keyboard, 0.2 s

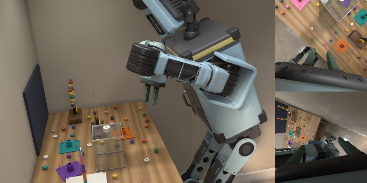R 212 282 1684, -34 94 -5, 67 28 69, 110. L 21 538 1224, -20 97 -17, -67 -1 75, 37. Base. Camera 765, -2 37 93, 100 6 0

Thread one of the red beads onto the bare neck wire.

B 33 -4 -2.7
